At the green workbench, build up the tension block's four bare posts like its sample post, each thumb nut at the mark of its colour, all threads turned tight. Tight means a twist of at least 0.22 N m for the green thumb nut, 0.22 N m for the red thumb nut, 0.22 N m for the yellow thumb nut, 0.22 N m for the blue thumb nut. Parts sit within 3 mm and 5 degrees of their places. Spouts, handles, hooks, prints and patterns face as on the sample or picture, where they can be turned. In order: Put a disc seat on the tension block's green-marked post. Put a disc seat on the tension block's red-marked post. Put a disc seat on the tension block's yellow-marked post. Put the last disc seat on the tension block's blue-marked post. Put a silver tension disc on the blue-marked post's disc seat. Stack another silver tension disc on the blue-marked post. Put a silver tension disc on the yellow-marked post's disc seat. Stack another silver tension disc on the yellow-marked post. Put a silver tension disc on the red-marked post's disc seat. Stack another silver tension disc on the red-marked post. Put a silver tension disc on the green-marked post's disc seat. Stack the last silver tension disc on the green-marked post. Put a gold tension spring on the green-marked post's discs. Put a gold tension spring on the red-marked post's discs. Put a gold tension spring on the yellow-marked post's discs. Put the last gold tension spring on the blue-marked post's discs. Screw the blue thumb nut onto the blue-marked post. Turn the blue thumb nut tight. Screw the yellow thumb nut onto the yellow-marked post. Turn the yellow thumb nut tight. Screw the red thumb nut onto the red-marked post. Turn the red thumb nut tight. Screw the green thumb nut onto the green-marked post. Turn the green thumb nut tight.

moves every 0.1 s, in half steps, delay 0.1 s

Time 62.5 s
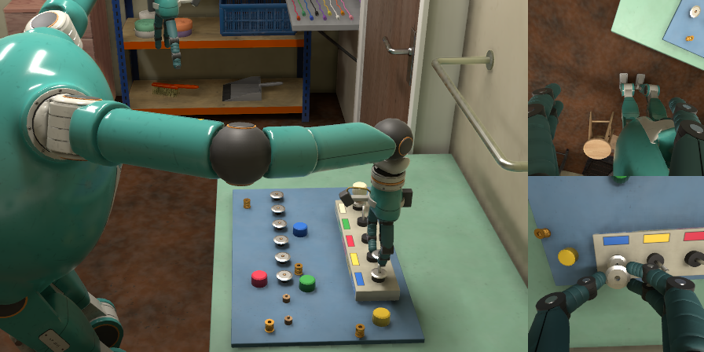C529 R554697524500600500497500600024t500479645i512520646m488520646e492625487 L445644652500600500533500406126t500575645i512426647m488426647e399599710

R500504500
R500508500
R500512500
R500514500
R500518500
R501522498
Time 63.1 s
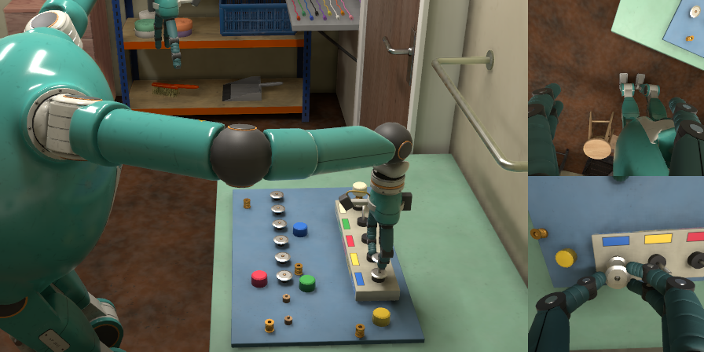C529 R554700525500600500497500600024t500479645i512520646m488520646e492626487 L445644652500600500533500406126t500575645i512426647m488426647e399599710

R501522498
R500522500
R500520500
R500518500t500506498i500495499m500495499
R500510500t500502500i500498500m500498500
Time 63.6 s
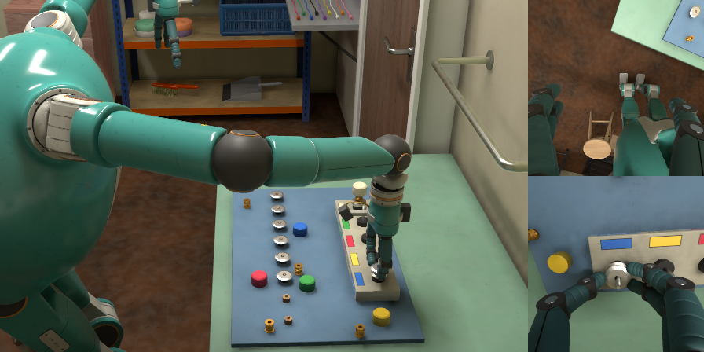C529 R554706524500600500497500600024t500480645i512520646m488520646e492629487 L445644652500600500533500406126t500575645i512426647m488426647e399599710

R500506500t500499500i500501500m500501500
Rt500498500i500502500m500502500
Rt500497500i500503500m500503500
Rt500496500i500504500m500504500
Rt500494500i500506500m500506500
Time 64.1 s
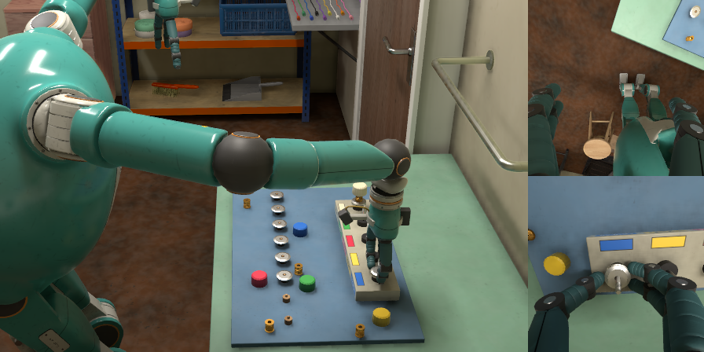C529 R554707524500600500497500600028t500477646i512522647m488523646e493630487 L445644652500600500533500406126t500575645i512426647m488426647e399599710

Rm500504500
Ri500503500
R500498500
R500490500
R497482501
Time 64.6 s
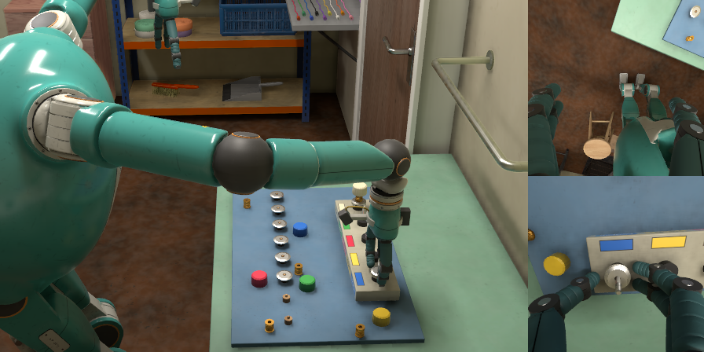C529 R554707524500600500497500600039t500471646i512528647m488528647e493630487 L445644652500600500533500406126t500575645i512426647m488426647e399599710

R475480505500498500500
R445484510500494500500t500501500i500499500
R419490512500492500500t500505499i500496499m500497499
R400498516500490500500t500501500i500499500m500499500
R393502518500488500500i500499500
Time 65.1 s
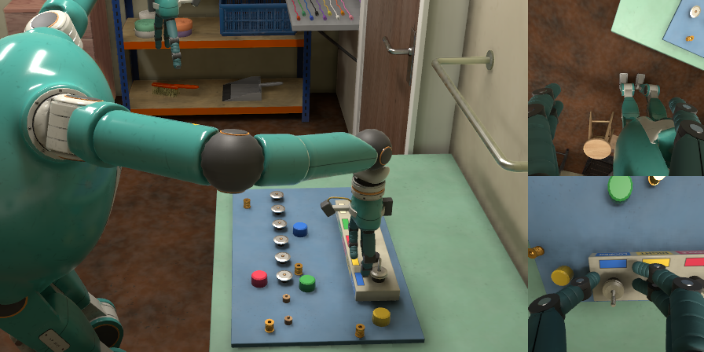C529 R544703526500600500493500600038t500473645i512527647m488527646e488625480 L445644652500600500533500406126t500575645i512426647m488426647e399599710

R393506518499486502500
R397514519499486502500
R406520518501488503500
R431524513501490503500
R459524506
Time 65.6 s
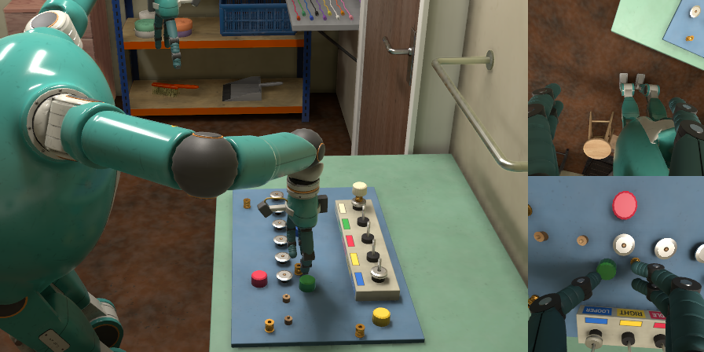C529 R515706531500600500481500598037t500473646i512526647m488527646e479622471 L445644652500600500533500406126t500575645i512426647m488426647e399599710

R482516504500496500500
R493506502500498500500
hold
R500500500
R503502499
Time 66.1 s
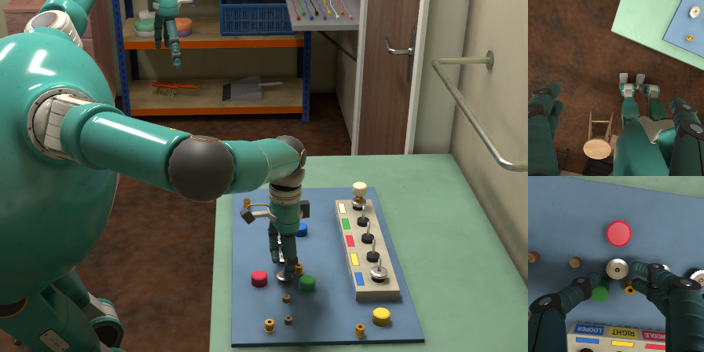C529 R509709532500600500478500598037t500473646i512526647m488527646e479623470 L445644652500600500533500406126t500575645i512426647m488426647e399599710

R500510500
R500518500e506500507
R500520500
R502520501t500503500i500497500m500497500
R500518500t500503499m500498499
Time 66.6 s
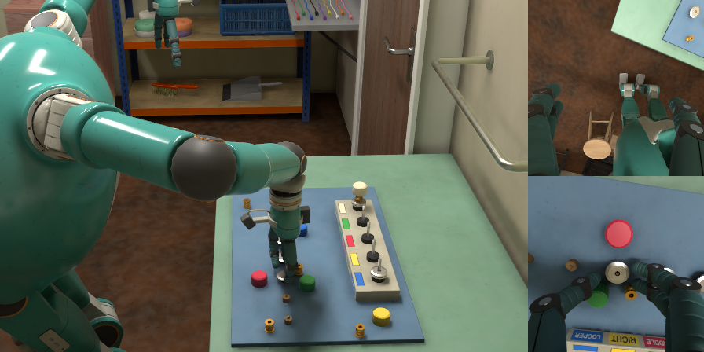C529 R509712532499600500478500598037t500473646i512526647m488527646e480623471 L445644652500600500533500406126t500575645i512426647m488426647e399599710

R501512498t500503500m500497500
Rt500503500i500498500
R500502500t500505499i500496499m500496500
Rt500501500i500498500m500499500
Rt500504499i500496499m500497499
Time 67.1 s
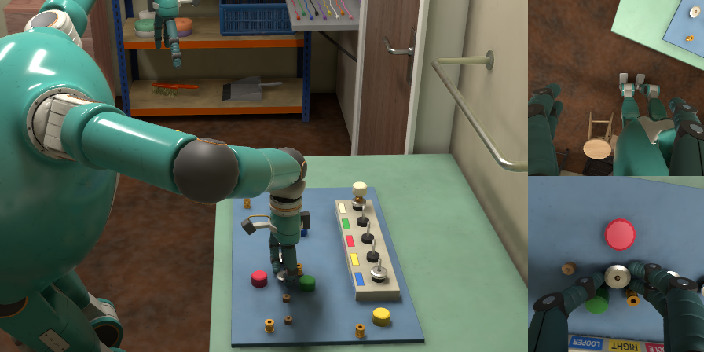C529 R509715532500600500478500598028t500478645i512522646m488523646e480624471 L445644652500600500533500406126t500575645i512426647m488426647e399599710

Rt500506498i500494499m500496499
Rt500504499i500496499m500498500
Rt500504499i500496499m500497500
R500490500t500504499i500496499
R500480500t500505499
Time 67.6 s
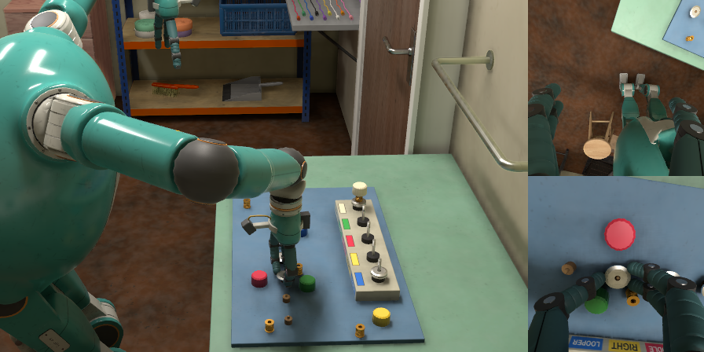C529 R509715532499600500478500598026t500479645i512521646m488521646e480624471 L445644652500600500533500406126t500575645i512426647m488426647e399599710

R502468501500502500500i500495499m500496499
R510462502500504500500t500506499
R534462506500508500500
R558468511500510500500
R577470516499510502500
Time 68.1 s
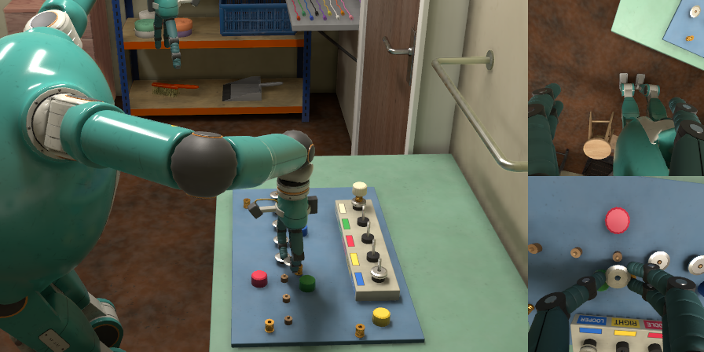C529 R514706533500600500482500598025t500479645i512521647m488521646e480622471 L444644652500600500533500406126t500575645i512426647m488426647e399599710

R587470518500510500500
R592470517500510500500
R594472518500510500500e538502553
R593476520500510500500
R589480518501508498500
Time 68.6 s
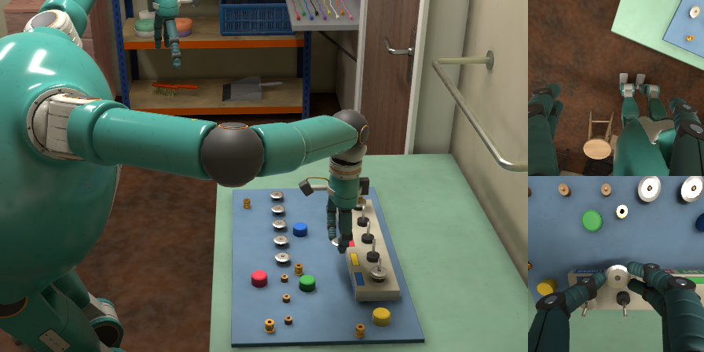C529 R539698537499600500492500600025t500479645i512521647m488521646e489624483 L445644652500600500533500406126t500575645i512426647m488426647e399599710

R574490513499508497500t500507497i500493498m500495498
R554500509499506497500i500492498m500494498
R530506505t500506498i500493498m500495499
R510508502t500505499i500495499m500496500
Rm500497499
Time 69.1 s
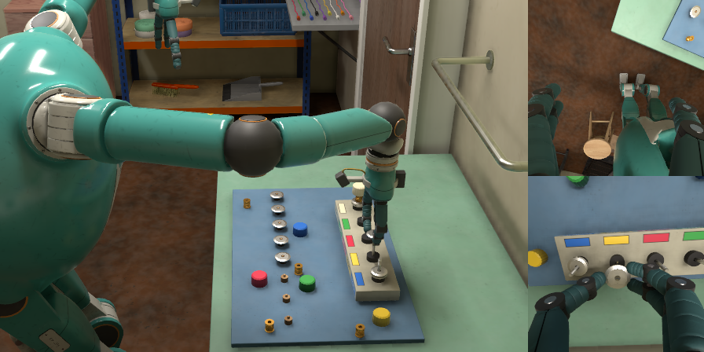C529 R554697540500600500497500600024t500479645i512521647m488521646e496627495 L445644652500600500533500406126t500575645i512426647m488426647e399599710

hold
hold
R500504500
R500508500
R500512500
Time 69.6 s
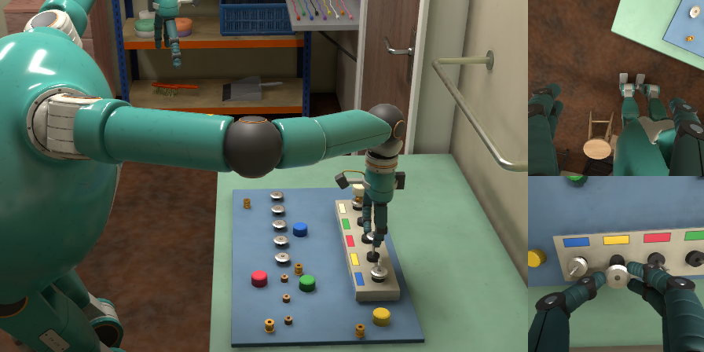C529 R554698541500600500497500600025t500479645i512521647m488521646e496627495 L445644652500600500533500406126t500575645i512426647m488426647e399599710

R500514500
R500520500
R500526500
R500528500
R500526500
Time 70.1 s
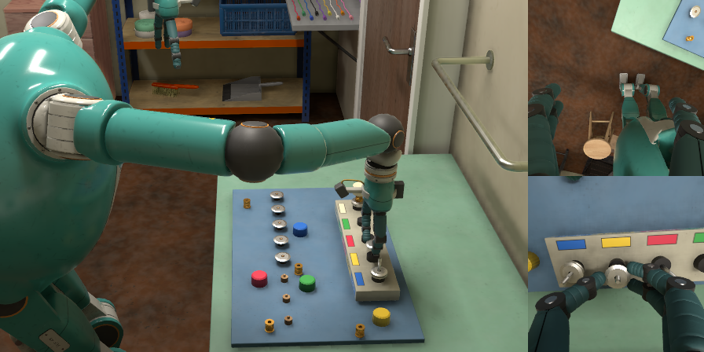C529 R554703541500600500497500600025t500479645i512521647m488521646e496629496 L445644652500600500533500406126t500575645i512426647m488426647e399599710

R500522500
R500518500t500504499i500496499
R500510500t500501500i500499500m500499500
R500506500t500499500i500501500m500501500
Rt500498500i500502500m500502500
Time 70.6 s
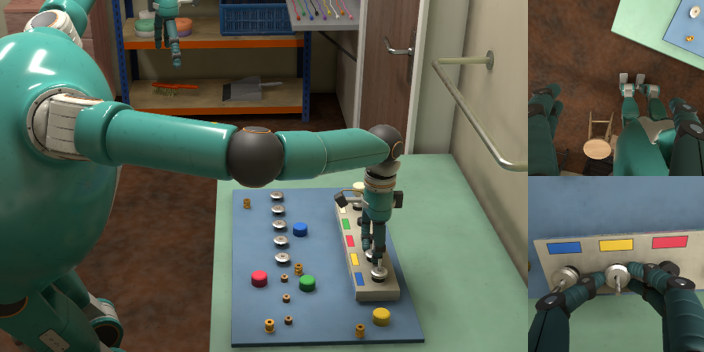C529 R554708540500600500497500600026t500478646i512521647m488521646e497632496 L445644652500600500533500406126t500575645i512426647m488426647e399599710

Rt500497500i500503500m500504500
Rt500496500i500505500m500505500
Rt500495500i500505500
Rt500496500
hold
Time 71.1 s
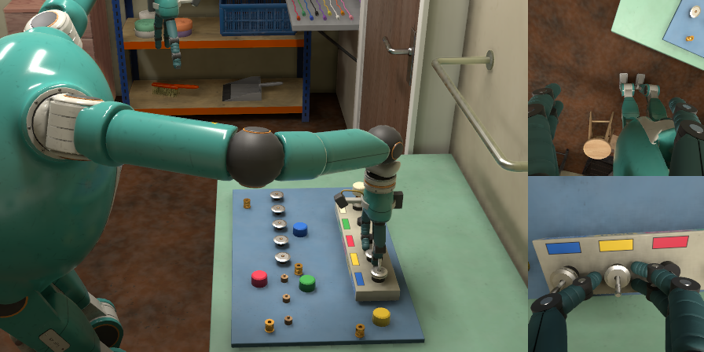C529 R554708541500600500497500600036t500473646i512527647m488526646e497632496 L445644652500600500533500406126t500575645i512426647m488426647e399599710

R500498500m500501501
R500490500
R496482500m500501500
R473482505500498500500
R448488508500494500500t500501500i500499500m500499500
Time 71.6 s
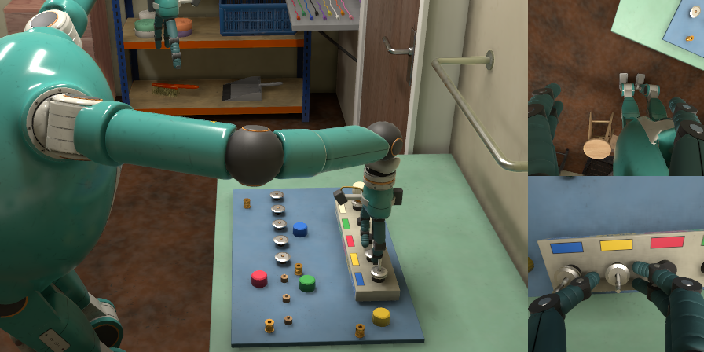C529 R553706541500600500496500600039t500471646i512528647m488528647e497631496 L445644652500600500533500406126t500575645i512426647m488426647e399599710

R421494511500492500500
R403500515500490500500
R396504517499488502500m500499500
R394508516501488503500
R396512517501488503500e482486474
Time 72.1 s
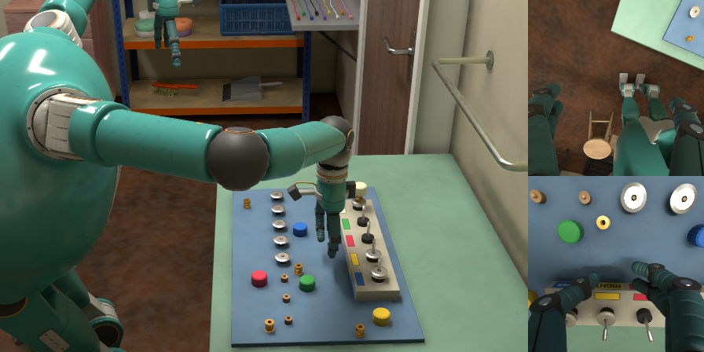C529 R529705544500600500487500599038t500472646i512527647m488527647e491627485 L445644652500600500533500406126t500575645i512426647m488426647e399599710

R405514516500488500500
R427514511500490500500
R455516507501494503500
R478510502
R493504502499498502500
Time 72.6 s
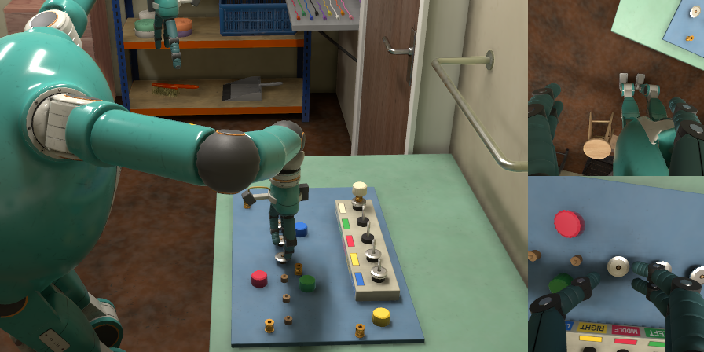C529 R509709547499600500479500598037t500472646i512527647m488527647e488625480 L445644652500600500533500406126t500575645i512426647m488426647e399599710

hold
R502500501500500500500
hold
R500508500
R500518500
R502522501
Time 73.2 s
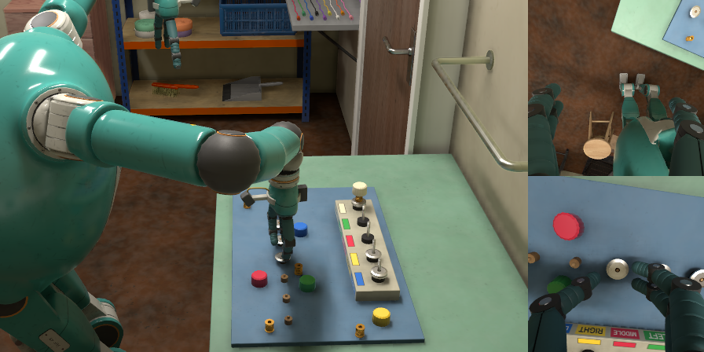C529 R508710547499600500479500598037t500472646i512527647m488527647e488626480 L445644652500600500533500406126t500575645i512426647m488426647e399599710

R502522501t500501500i500499500m500499500
R500518500t500505499i500496499m500496499
R500512500t500503500m500497500
R500506500t500504499m500497499
Rt500500501i500501500m500500501
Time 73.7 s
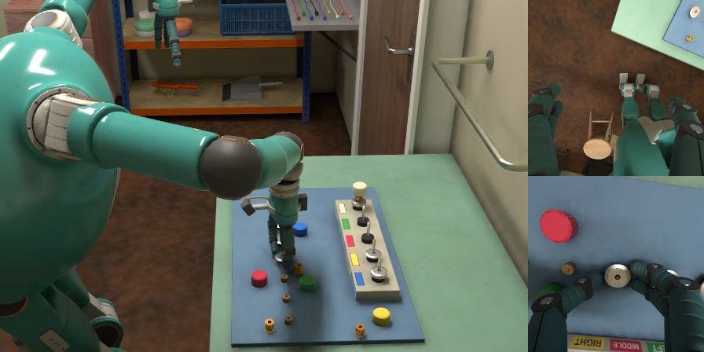C529 R509715547499600500479500598032t500475645i512524646m488524646e489628481 L445644652500600500533500406126t500575645i512426647m488426647e399599710

Rt500499500i500500501m500499500
Rt500505500i500496500m500495500
hold
Ri500495500m500495500
Rt500501500i500499500m500499500
Rt500505498i500497499m500496499
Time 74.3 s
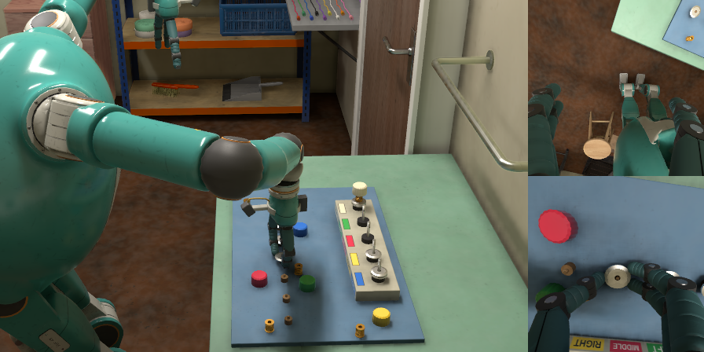C529 R509715547499600500479500598026t500478646i512522647m488521647e489629481 L445644652500600500533500406126t500575645i512426647m488426647e399599710

Rt500508497i500495498m500494498
R500494500t500509497i500493498m500493498
R500486500t500509497i500493498m500492497
R510474497500502500500
R530462494500504500500
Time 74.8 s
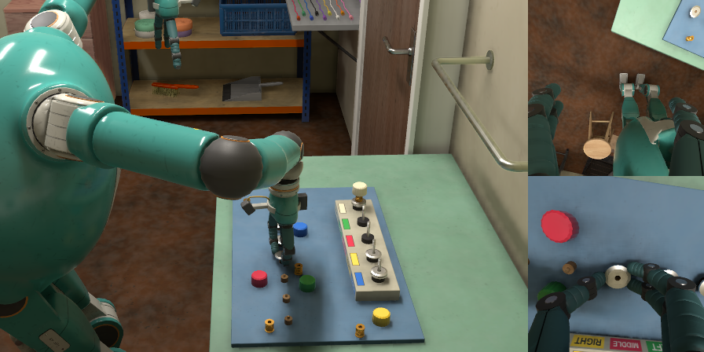C529 R509713547499600500479500598024t500479645i512521646m488520647e488628481 L445644652500600500533500406126t500575645i512426647m488426647e399599710

R554454492500506500500m500493498
R579454489500510500500
R593458485500512500500
R600462484500512500500e517492528
R602468483500512500500e520494533
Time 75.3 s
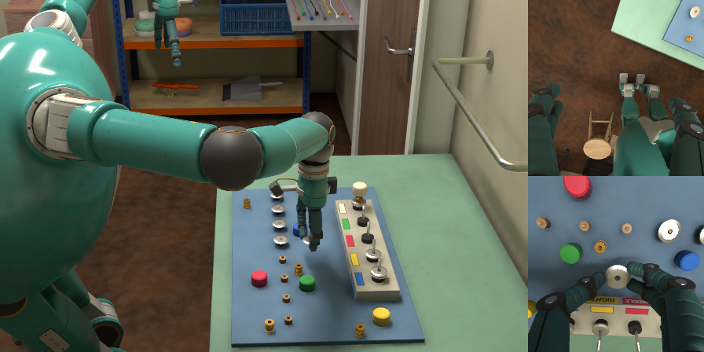C529 R525702545499600500486500599024t500479645i512521646m488520646e489625483 L445644652500600500533500406126t500575645i512426647m488426647e399599710

R602472484500512500500
R591480485498510499500
R574492489499508497500
R550502493
R521508495
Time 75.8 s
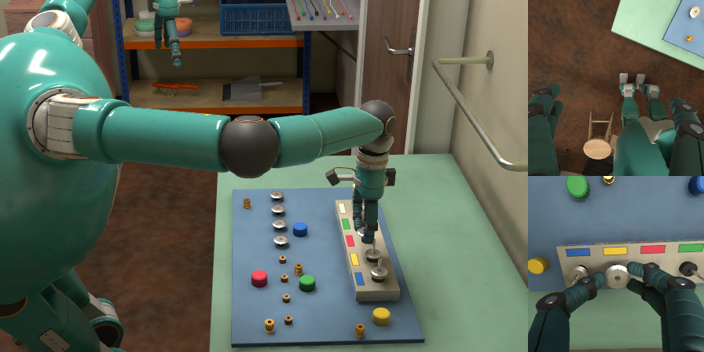C529 R551696541499600500496500600024t500479645i512521646m488520646e495626493 L445644652500600500533500406126t500575645i512426647m488426647e399599710

R505508498
R500504500
hold
hold
R500504500
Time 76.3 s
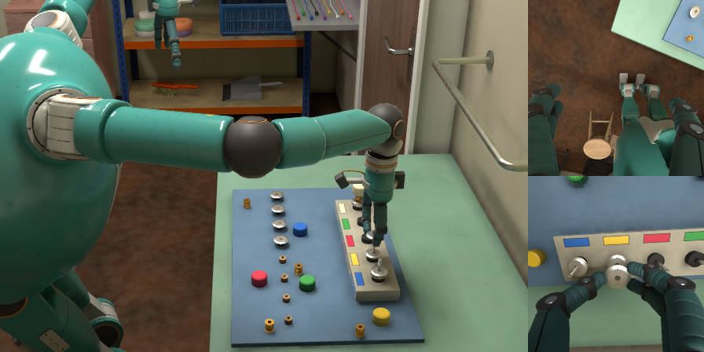C529 R554697540500600500496500600024t500479645i512521646m488520646e496627495 L445644652500600500533500406126t500575645i512426647m488426647e399599710

R500508500
R500512500
R500514500
R500518500
R500522500
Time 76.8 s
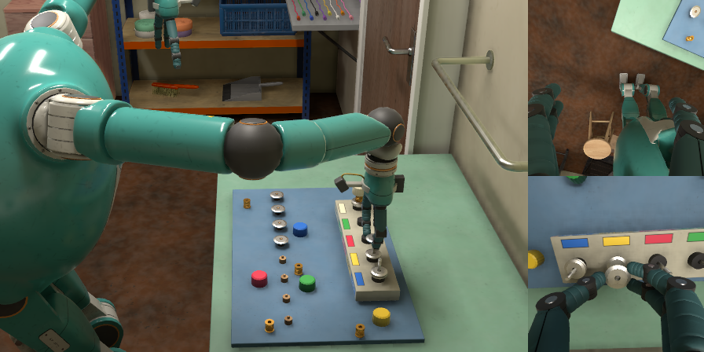C529 R554700541500600500496500600024t500479645i512521646m488520646e496628495 L445644652500600500533500406126t500575645i512426647m488426647e399599710

R500524500
R500522500
R500520500
R500516500t500507498i500495499m500495499
R500510500t500502500i500498500m500498500
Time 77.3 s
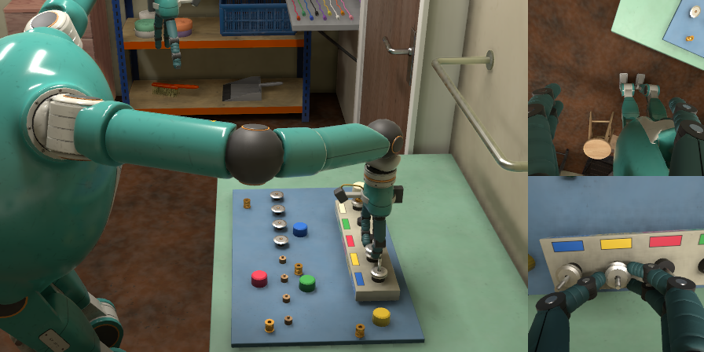C529 R554706541500600500496500600024t500479645i512521646m488520646e497631496 L445644652500600500533500406126t500575645i512426647m488426647e399599710

R500506500t500499500i500501500m500501500
Rt500498500i500502500m500502500
Rt500497500i500503500m500503500
Rt500496500i500504500m500504500
Rt500494500i500505500m500506500
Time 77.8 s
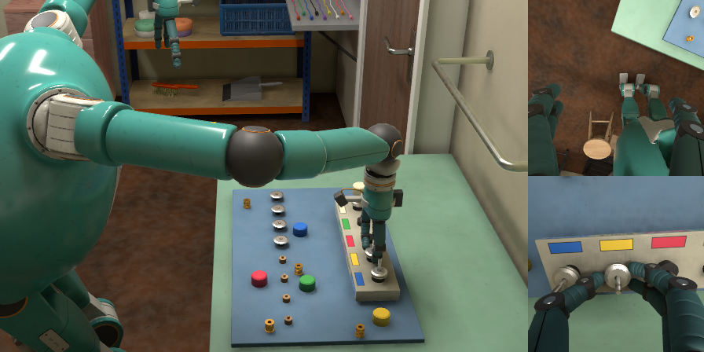C529 R554707540500600500496500600029t500477646i512523647m488522647e497631496 L445644652500600500533500406126t500575645i512426647m488426647e399599710

hold
hold
R500490500
R499480502
R486468508500496500500
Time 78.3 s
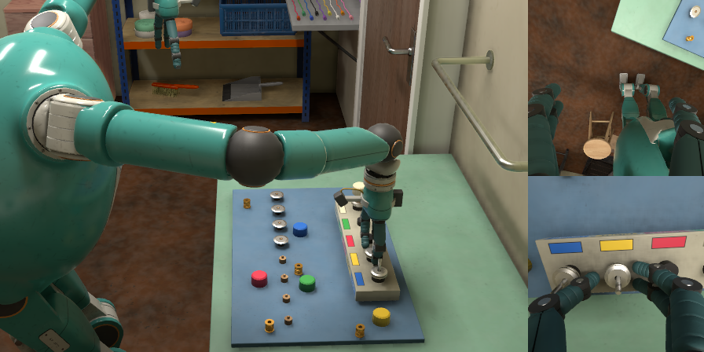C529 R554707540500600500496500600040t500471646i512528647m488528647e497631496 L445644652500600500533500406126t500575645i512426647m488426647e399599710

R469464514499490502500t500501500i500499500m500499500
R443474528500484500500t500505499i500496499m500496499
R421488541500478500500t500501500i500499500m500499500
R411502544500476500500m500499500
R411510544499476502500t500499500
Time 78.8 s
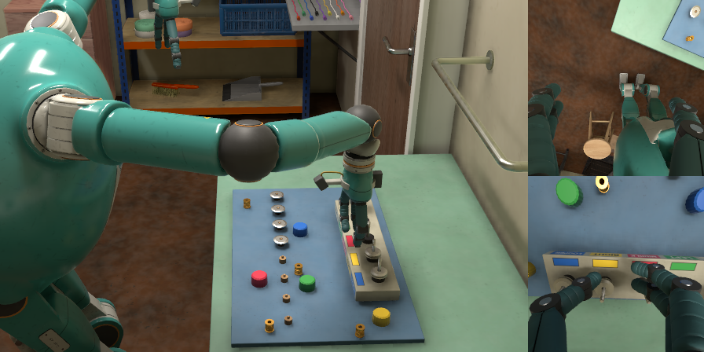C529 R542700546500600500485500599035t500474645i512526646m488526646e494626491 L445644652500600500533500406126t500575645i512426647m488426647e399599710

R410518546499476502500e499496497
R412522546500476500500e502498505
R416524543501476503500
R423526540501478503500
R443528528499482502500
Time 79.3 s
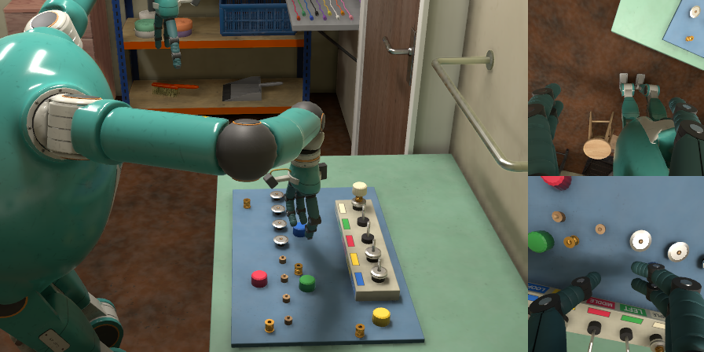C529 R517704559500600500462500593037t500473645i512526647m488526647e494626491 L445644652500600500533500406126t500575645i512426647m488426647e399599710

R466522517500486500500
R484512509
hold
hold
hold
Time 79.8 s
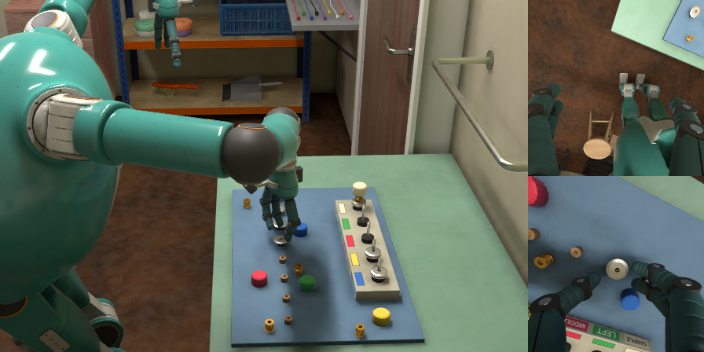C529 R508709563500600500453500588037t500473645i512526647m488526647e495629493 L445644652500600500533500406126t500575645i512426647m488426647e399599710

R502508501
R500518500
R501522498
R501522498t500503500i500497500m500497500
R500518500t500503499i500497499m500497499
R500512500t500502500i500497500m500497500
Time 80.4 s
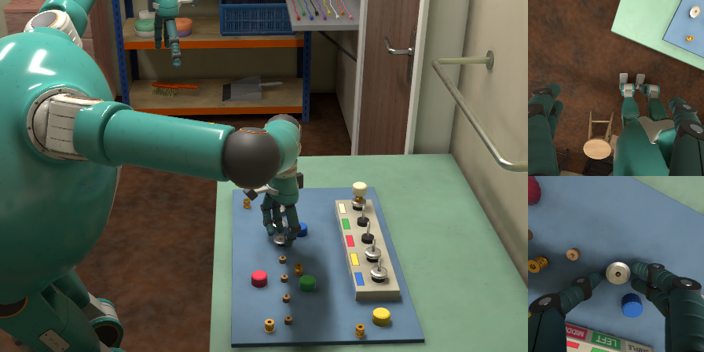C529 R508713563499600500453500588036t500473645i512526647m488526647e496631493 L445644652500600500533500406126t500575645i512426647m488426647e399599710

R500506500t500502500i500498500m500498500
Rt500500501i500499500m500499500
Rt500503500i500498500m500498500
Rt500503500i500496500m500496500
Rt500505500i500495500m500495500
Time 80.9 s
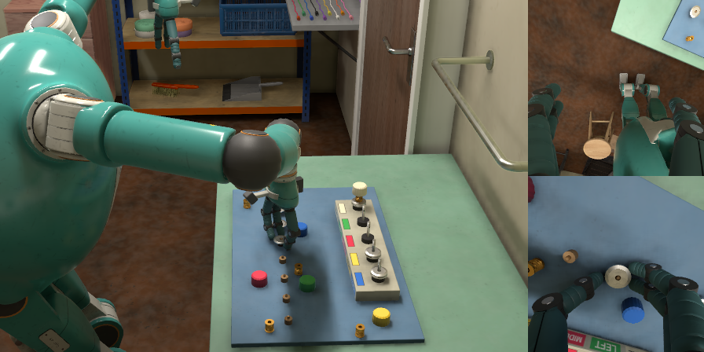C529 R508715563499600500453500588029t500477645i512523647m488522646e496632494 L445644652500600500533500406126t500575645i512426647m488426647e399599710

Rt500505500i500495500m500495500
Rt500501499i500499499m500499499
Rt500505498i500497499m500497499
Rt500508497i500494498m500495498
Rm500494498
R500492500t500508497i500493498m500493498
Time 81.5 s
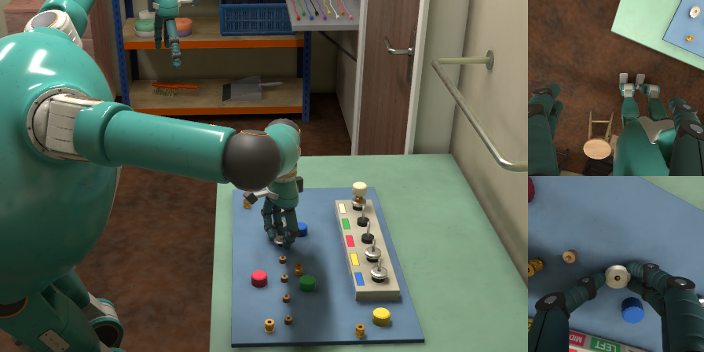C529 R508715563499600500453500588024t500479645i512520647m488520646e496632494 L445644652500600500533500406126t500575645i512426647m488426647e399599710

R504480500
R522470498500506500500
R545466493500514500500
R572462490500520500500
R590460487500526500500e504482512
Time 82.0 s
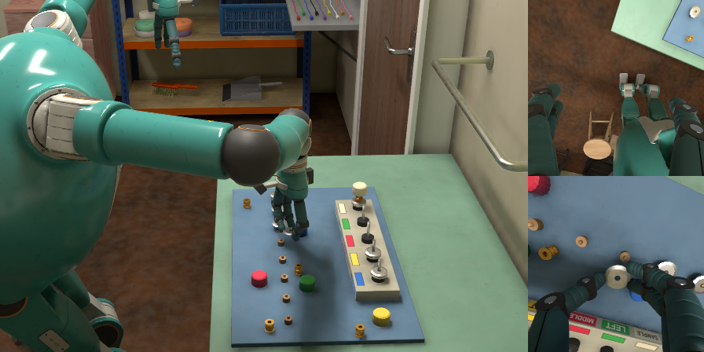C529 R515708562499600500459500591023t500480645i512520647m488520646e495629493 L445644652500600500533500406126t500575645i512426647m488426647e399599710

R597462485500530500500e508484520
R597462487500530500500
R597466485500530500500
R597468485501530498500
R580482487501524498500
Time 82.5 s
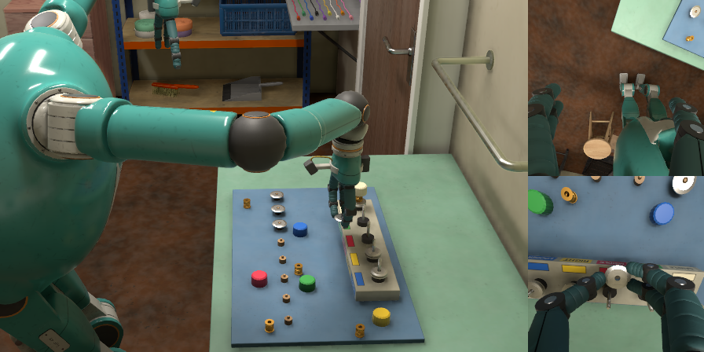C529 R542698558499600500486500599023t500480645i512520647m488520646e498627499 L445644652500600500533500406126t500575645i512426647m488426647e399599710

R561492491498518499500
R534502495
R511508500
R501508498501500498500
hold
